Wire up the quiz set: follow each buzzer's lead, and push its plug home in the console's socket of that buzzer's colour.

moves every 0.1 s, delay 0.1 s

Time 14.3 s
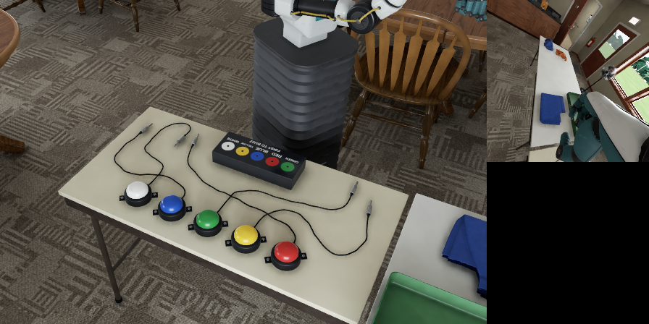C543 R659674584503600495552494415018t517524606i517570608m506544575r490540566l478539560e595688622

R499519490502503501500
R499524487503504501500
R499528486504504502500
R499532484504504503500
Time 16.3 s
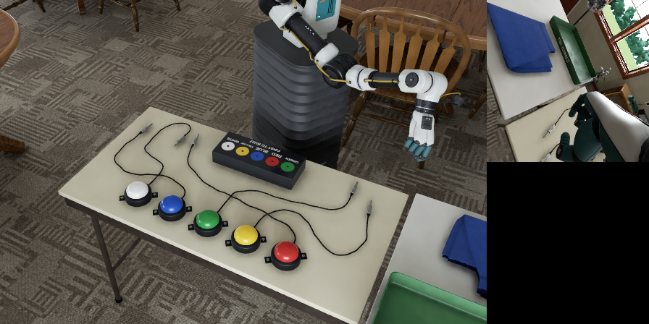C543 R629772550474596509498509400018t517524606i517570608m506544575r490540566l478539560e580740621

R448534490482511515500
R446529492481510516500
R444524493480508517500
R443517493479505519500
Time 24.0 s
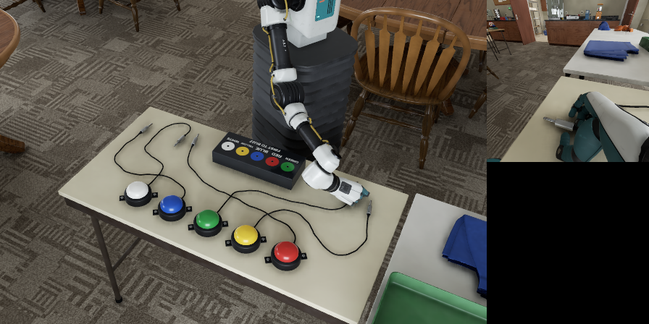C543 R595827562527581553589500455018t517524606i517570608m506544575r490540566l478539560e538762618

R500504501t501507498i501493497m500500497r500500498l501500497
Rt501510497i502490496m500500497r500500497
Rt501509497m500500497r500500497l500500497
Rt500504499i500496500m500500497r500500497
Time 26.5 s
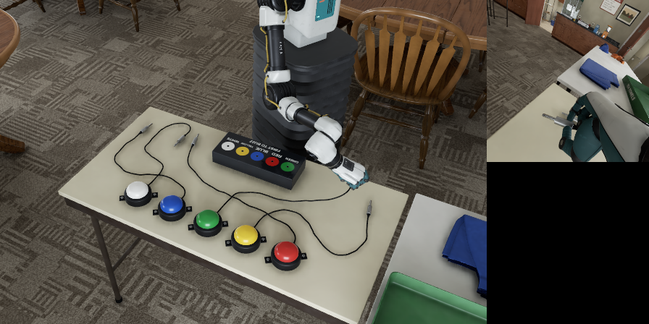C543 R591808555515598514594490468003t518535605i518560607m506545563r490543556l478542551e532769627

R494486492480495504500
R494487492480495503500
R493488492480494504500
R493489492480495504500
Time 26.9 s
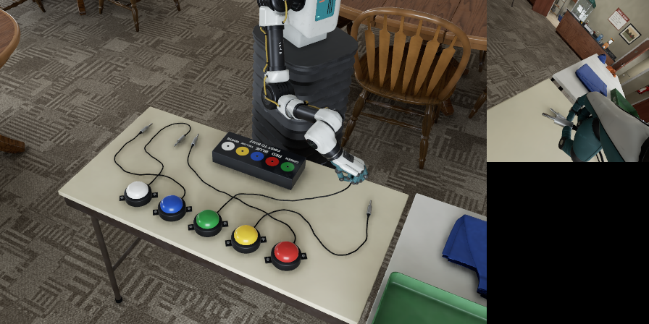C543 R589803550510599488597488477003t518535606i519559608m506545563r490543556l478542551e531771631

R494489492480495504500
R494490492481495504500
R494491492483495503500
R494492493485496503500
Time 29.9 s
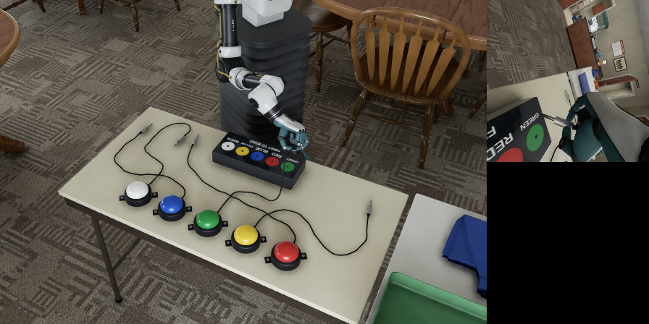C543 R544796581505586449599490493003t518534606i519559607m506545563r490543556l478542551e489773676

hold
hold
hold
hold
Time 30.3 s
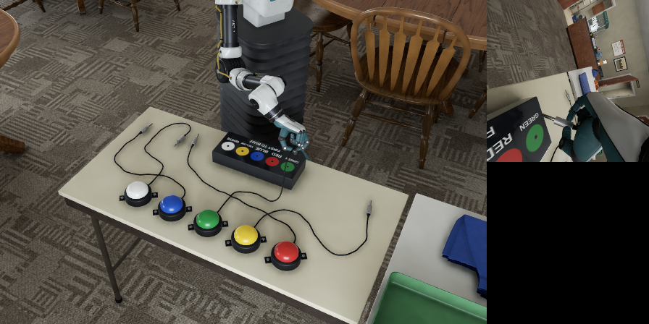C543 R544796581505586449599490493003t518534606i519559607m506545563r490543556l478542551e488774676

hold
R499497499496500501500
R495494497492499502500
R492492494487498502500
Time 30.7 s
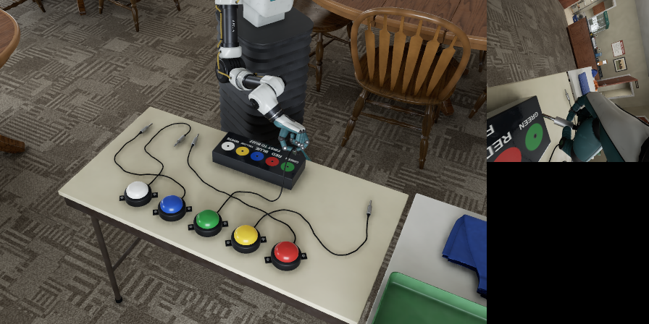C543 R544796580505584447599490493003t518534606i519559607m506545563r490543556l478542551e488774676

R490490492483497503500
R489492493481498504500
R490493494480498504500
R492496497480498504500
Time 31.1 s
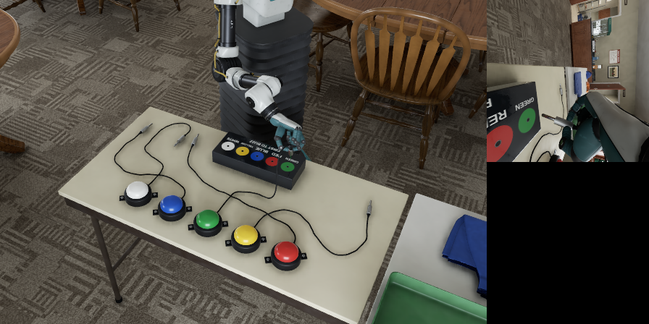C543 R539793577503571430600493498003t518534606i519559607m506545563r490543556l478542551e485775679

R494500499480497504500
R497505504482497503500
R500510508485498502500
R504512511491499502500
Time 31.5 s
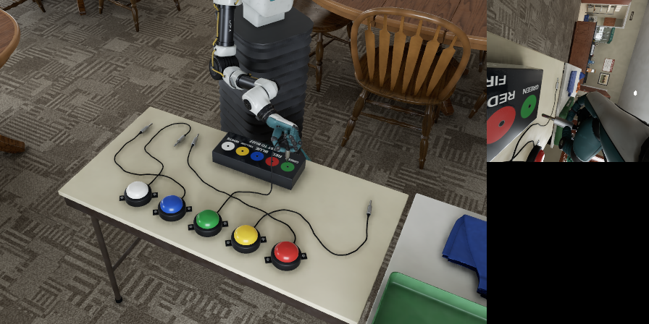C543 R537793576503551414600498503003t518534606i519559607m506545563r490543556l478542551e482777686

R505511511495500501500
R504506508
hold
hold
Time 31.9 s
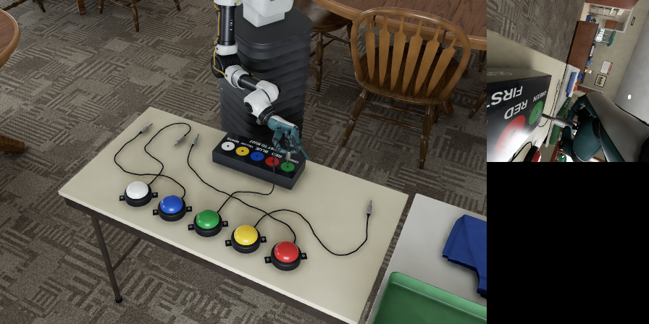C543 R539797579503545411600500503003t518534606i519559607m506545563r490543556l478542551e483779693

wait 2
R501502500501500501500
R502506500
R502507500
R501505501
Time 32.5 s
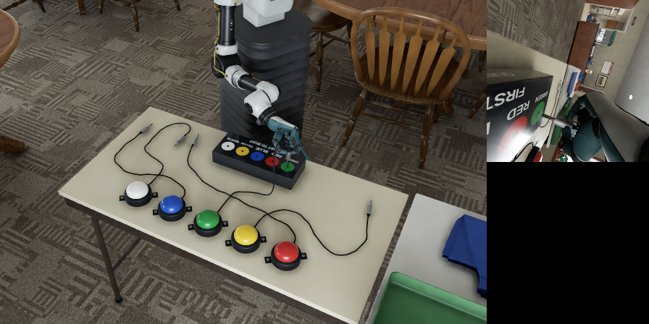C543 R539798579503546411600500503003t518534606i519559607m506545563r490543556l478542551e484779692

R500503501
R500503501
R500503501
R501502501
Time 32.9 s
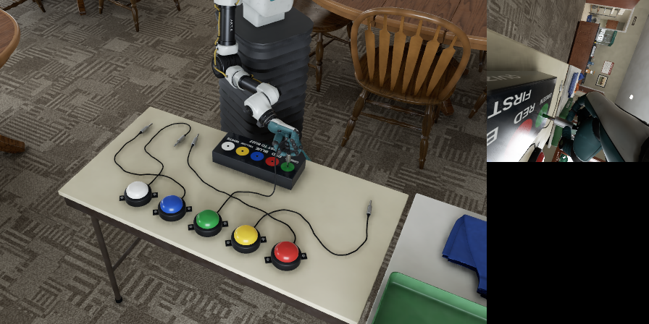C543 R539800579503546411600500503003t518534606i519559607m506545563r490543556l478542551e484779693

hold
R501499501t502504499
hold
hold
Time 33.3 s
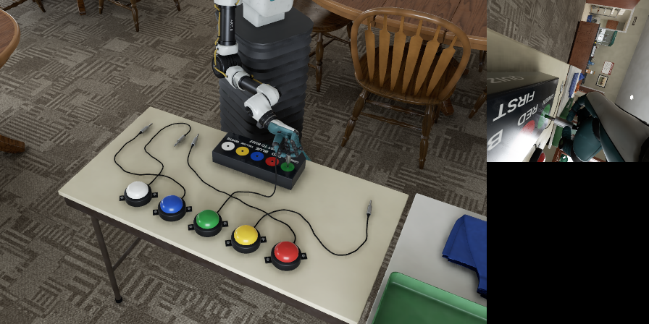C543 R539801579503546411600500503003t518534606i519559607m506545563r490543556l478542551e484779693

hold
hold
R501500501t500506498
R501502500t500506497
R501504500
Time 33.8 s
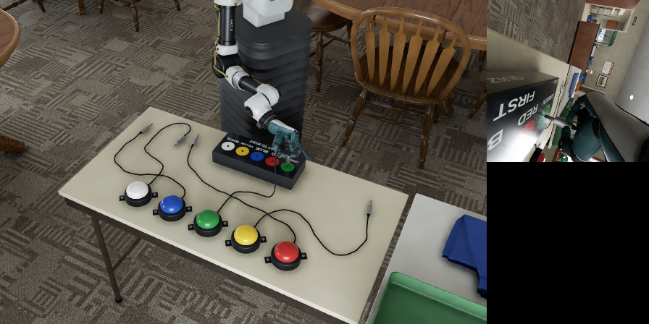C543 R539801579503546411600500503003t519534607i519559607m506545563r490543556l478542551e484779693

R501505501i500495497
R500505501
R500506502t502507497i501493497
R500504501t502508496i501492496
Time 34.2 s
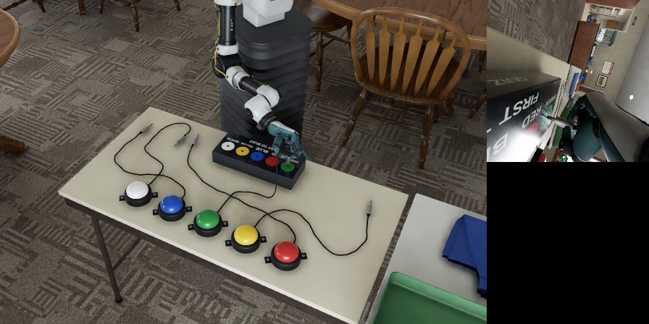C543 R539803579503546411600500503002t518535606i518559607m506545563r490543556l478542551e484779693

R501504501t501507497i501494497
Rt500502499i500498499
Rt500499500i500501500
Rt501496501i500503500
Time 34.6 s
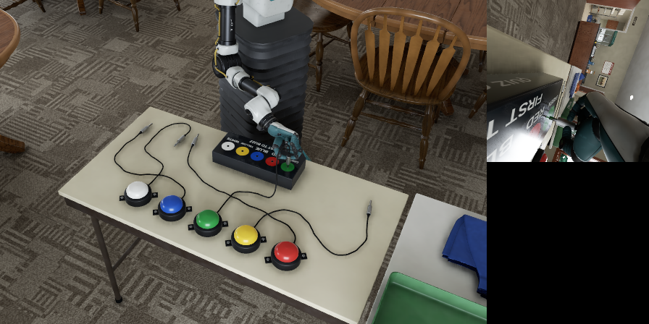C543 R539804579503546411600500503002t518535606i518559607m506545563r490543556l478542551e484779693

Rt501495502i500504500
Rt500497500
Rm500499504r500499504l500498503
Rt499499499i499501500m500498507
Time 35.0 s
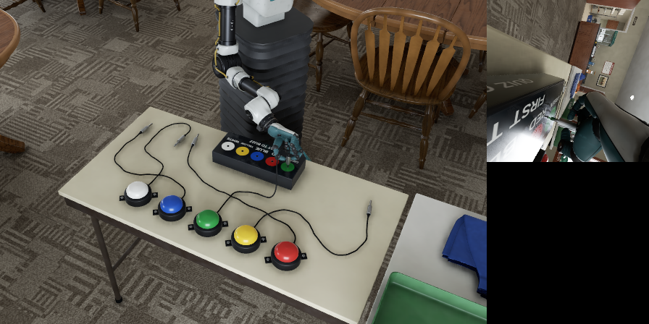C543 R539805579503546411600500503009t518530607i518563607m506545563r490543556l478542551e484779693

R500497501m500498507r500498507l501498506
R500491500m500500506l500500504
R500485499m500501505r500499506l500499505
R501481498t500504499i500497499m500501503r500500503
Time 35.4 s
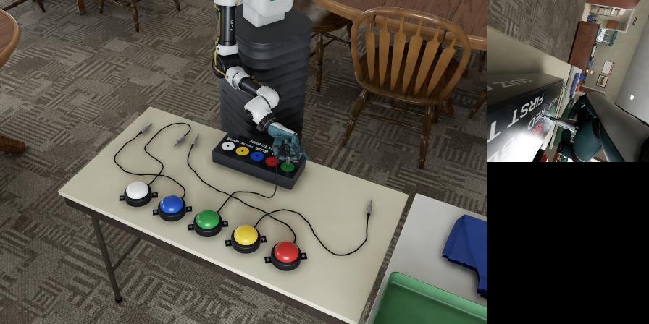C543 R539804579503546411600500503009t517529606i518564607m506543571r490541563l479540556e484779693

R501481499t500501500i500500501r500500502l501499502
R500487499t501505499i501496499m500500499r500500499l501500500
R500493500t500499500i500500501m500500501r500500501
Rt501503499i501495498m500500499r500500499
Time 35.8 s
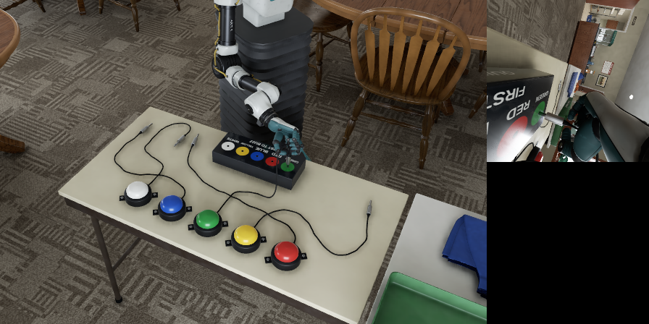C543 R539798578503546411600500503006t518532606i518563608m507543573r490540566l479539559e484778692

Rt500502501i500496501m500500501r500500501l500500501
Ri500496501
Rt499502501i500496501
Rt500503500i501495500
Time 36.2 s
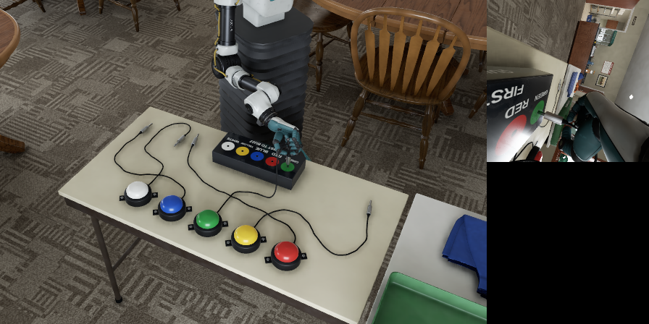C543 R539798578503546411600500503001t518534606i518558608m507543574r490540566l479539560e484778691

Rt500503500i501494500
Rt500503500
Rt500501499i500497498l500500499
Rt501506496i501493495m500500498r500500497l500500498
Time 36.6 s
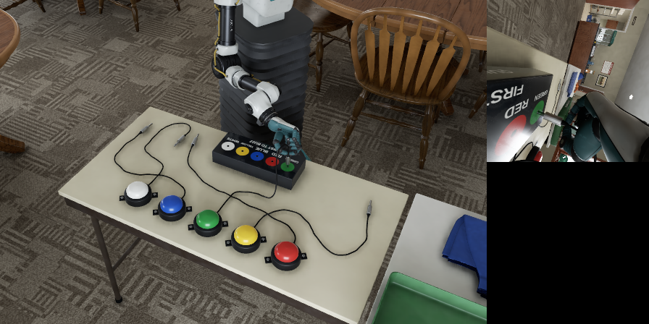C543 R539797578503546411600500503000t517536607i519554609m507543574r490540566l479539560e484778691

Rt501511494i502489493m500500497l501500497
Rt501512494i502488493m500500497r500500497
R501499501i502489493m500500497r500500497l501501497
R501503501m500500497r500500497
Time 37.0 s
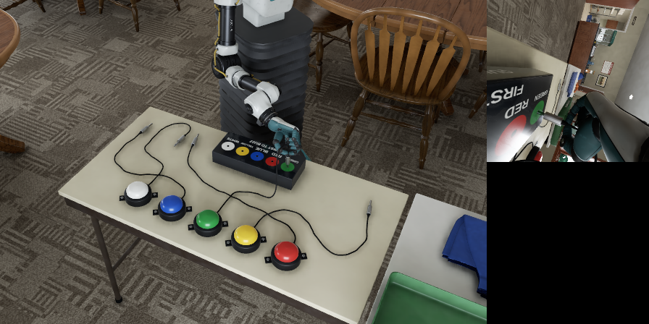C543 R539797578503546411600500503000t518537606i520553608m507543571r490540563l479539557e484778691

R500508501m500500497r500500497l500500498
R500512501t502512493i502488492m500500497r500500497l500500498
R500513501m500500497l500500498
R500515501m500500497r500501497l500501498
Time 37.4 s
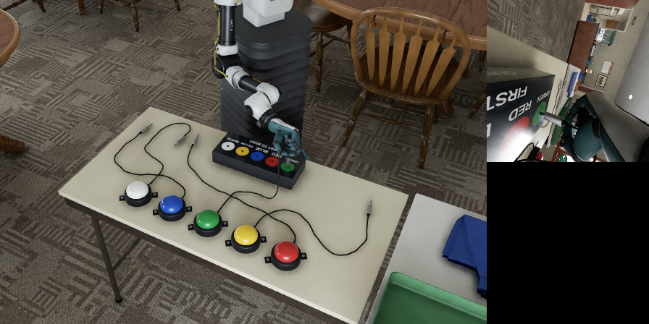C543 R539799578503546411600500503000t517538606i519553608m507543568r490540560l479540554e484778692

R500518501t502512494m500500497l500501498
R500519501m500501498
R500517501m500501498r499501499l500501499
R500516502
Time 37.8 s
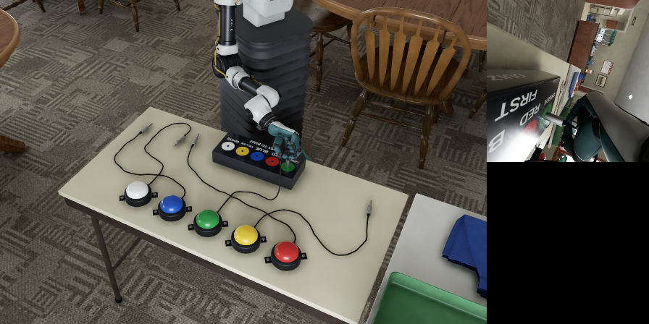C543 R539802578503545411600500503000t516538605i519553607m507544564r491541557l479541552e484778692

hold
Rm500501500r500501499
hold
hold
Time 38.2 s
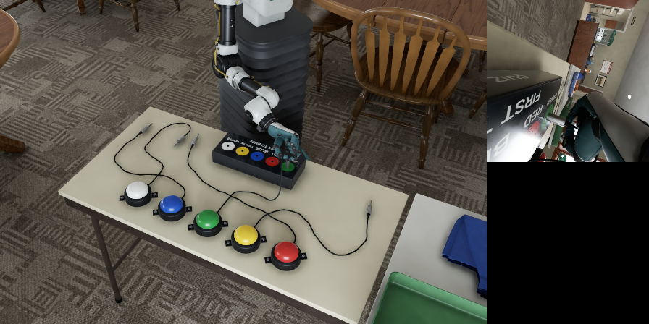C543 R539803577503545411600499503000t514538604i519554608m507545563r490542556l478541551e484778692

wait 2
R500504501501500501500t505509497i502489494r500500501
R501498501500500500500t504502500i500498497m500500503r500499502l500500502
R501496500t504493503i499509499m500499506r500498505l501498507
R501496501t502490502i498512499m500498509r500498508l500499505
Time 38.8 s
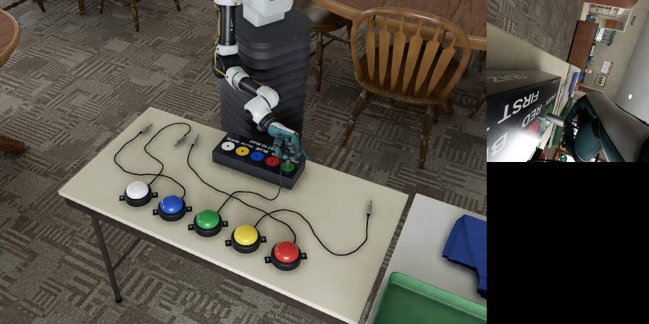C543 R539803578503546411600499503000t515537605i519555608m507545565r490542558l478541552e484779692

R500496506502499500500t501490502i498512500m500499505r500499507l500499503
R499497513507499499500t500495500i499506501m499500505l500500502
R496500517512499497500i500501501r500500502
R493503517516499496500t500496499i500503500
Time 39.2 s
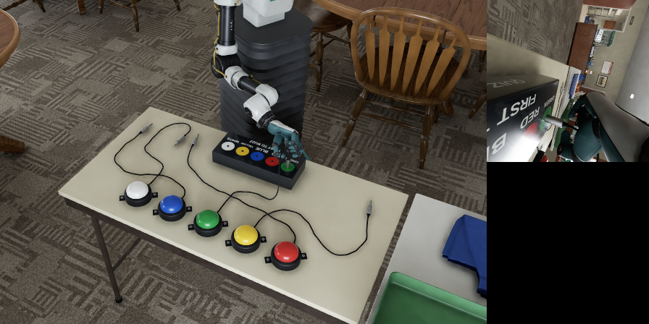C543 R539802580504551414600498504013t517527607i517567608m506544573r490540565l478540558e483779692

R490505515519499496500t500496500m500500501l500500501
R488504513519499496500
R485503511520500496500
R482500510519500497500l501499501
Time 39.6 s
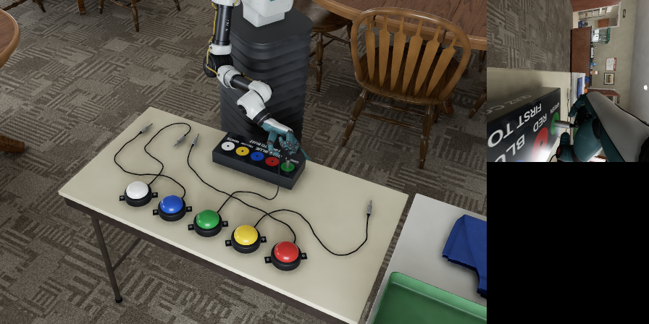C543 R535805586509569429600491503018t517524606i517570607m506544574r490540566l478540559e476777691

R478497508520500498500
R474495507520499498500
R469492504520500499500
R464491503520500500500
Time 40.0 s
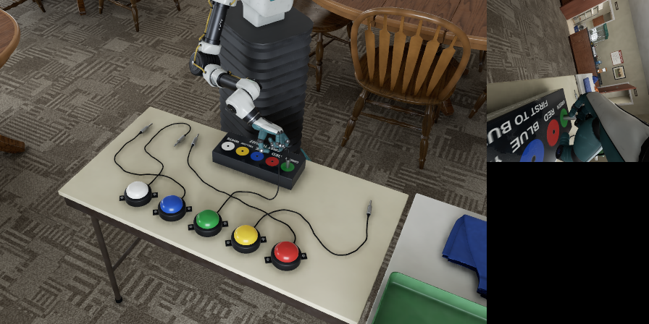C543 R526805590511586450599487501018t517524606i517570607m506544574r490540566l479539560e463772684

R460491502519501501500
R455492502520501502500
R452494503520502503500
R450496505519503503500
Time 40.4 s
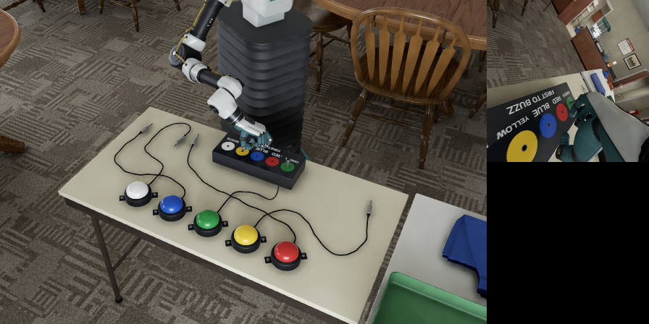C543 R509803592509596474599489496018t517524606i517570607m506544574r490540566l479539560e446760675

R451500508519504503500
R451503511519504503500
R452506514519504502500
R452508517519505502500
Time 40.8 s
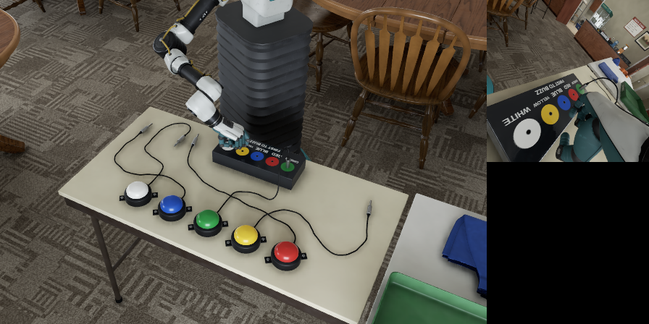C543 R489804596505600498599495489018t517524606i517570607m506544574r490540566l479539560e434745669

R454510521519505501500
R457512525520505500500
R459513529520505499500
R462514531519505498500
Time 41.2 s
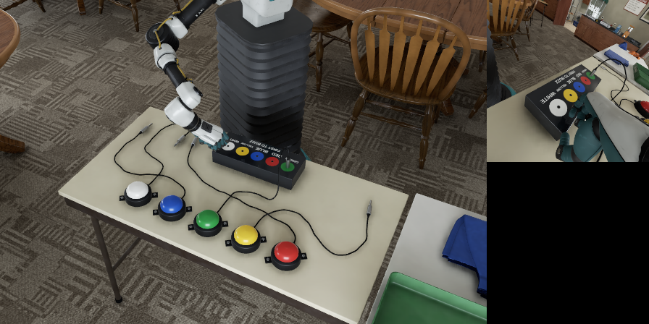C543 R472809605506597524598499482018t517524606i517570607m506544574r490540566l479539560e428736668

R465515535519505497500
R468516538518505497500
R474515536516504497500
R481514531513503497500
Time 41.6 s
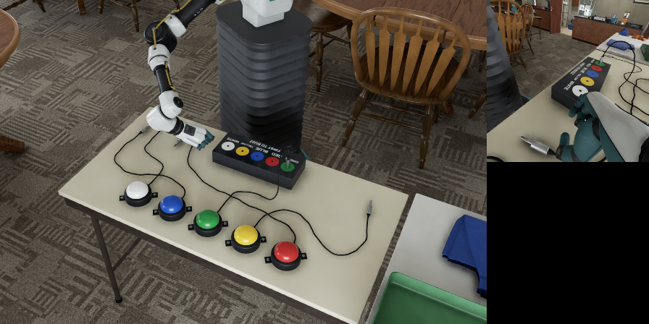C543 R458815619512588546597500475018t517524606i517570607m506544574r490540566l479539560e426735670

R489512524510502497500
R495509516507501498500
R499505508
hold
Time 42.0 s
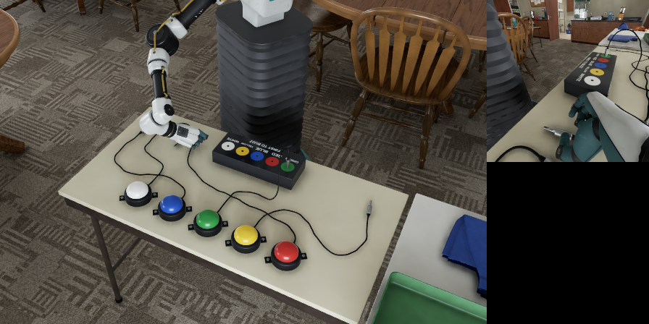C543 R454819628517581556596500472018t517524606i517570607m506544574r490540566l479539560e427739672

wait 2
R501498501
R500499501
R499504500
R499509499500499500500
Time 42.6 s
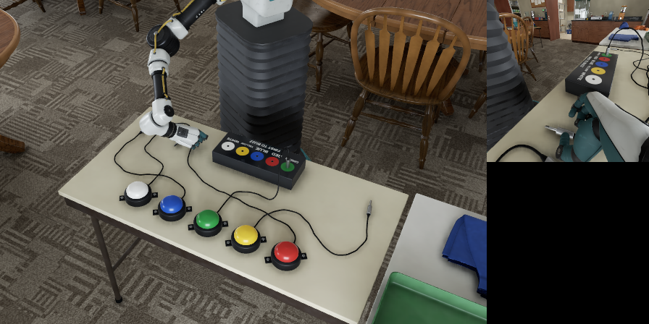C543 R453820628516581556596500472018t517524606i517570607m506544574r490540566l479539560e428740672

R500512499
R501512500
R501510501
R501509501
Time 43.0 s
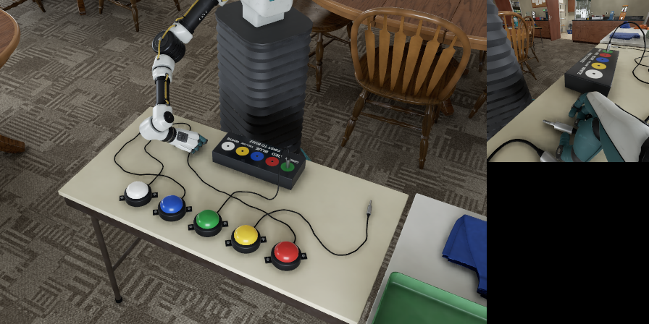C543 R453825628516581557596500473018t517524606i517570607m506544574r490540566l479539560e433745671

R501505501
R502503501
hold
R501501502
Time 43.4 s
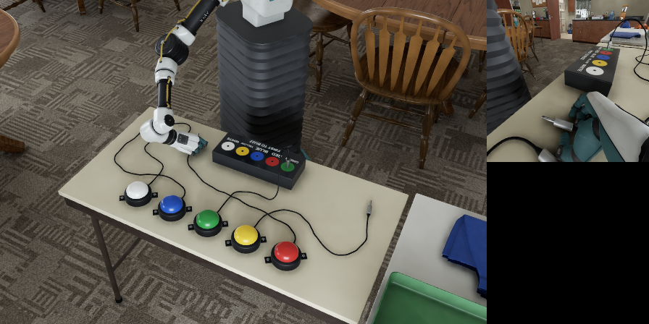C543 R453827628516581556596499473018t517524606i517570607m506544574r490540566l479539559e435747670

hold
Rt500505500i500495500
hold
Ri500495500
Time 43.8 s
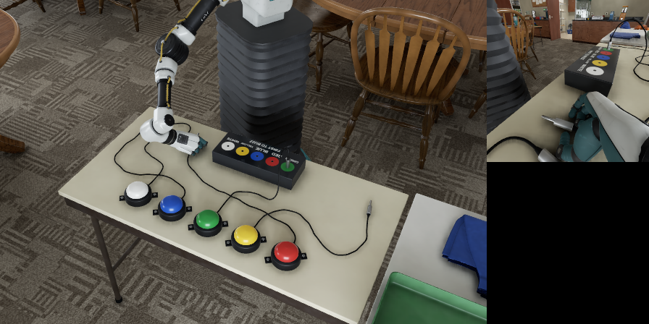C543 R453828628516581556596499473015t517526607i517567608m506544574r490540566l479539559e435747670

Rt500502500i500495500
Ri500495500
Rt500502500i500495500
Rt500503500i500495500
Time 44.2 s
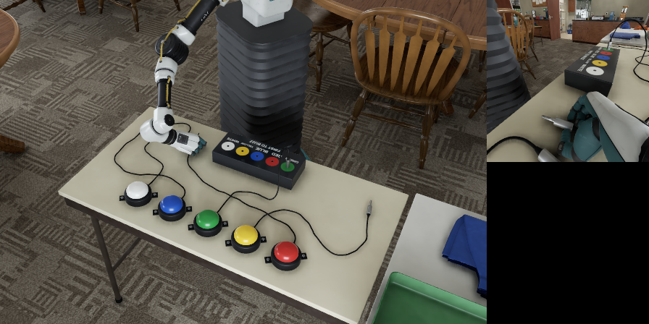C543 R453828628516582556596499473009t517529607i518562608m506544574r490540566l479539559e435747670

Rt500504500i500495500
Rt500499500i501495500
Rt500501499i500498499
Rt501506497i501494497m500500498r500501498l500501499
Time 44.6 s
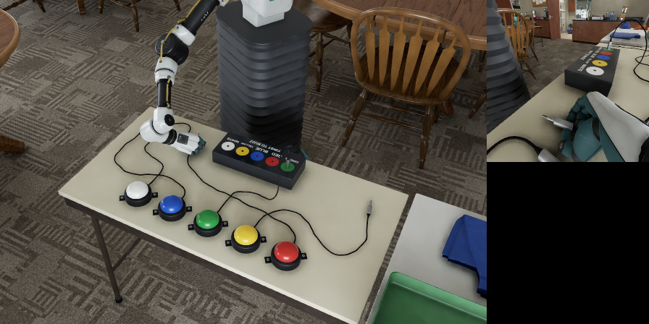C543 R453828628516582556596499473005t517530607i518557609m506544574r490540566l479539559e435747670

Rt501511496i501491495m500500497r500500497l500500497
Rt501511495i502490494m500500497
Rt501511495i502490494m500500497r500500497l500500497
Rm500500497r500500497
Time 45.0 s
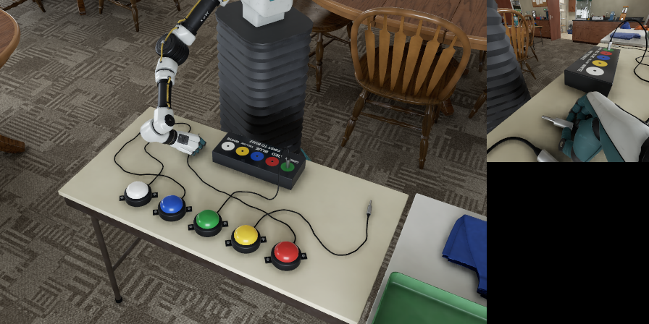C543 R453828628516582556596499474003t518533606i518557608m506544571r490540563l479539557e435747670

Ri502489494m500500497r500500497l501501498
Rm500500497r500500497l501501498
hold
R501495501m500500497r500501497l500500498
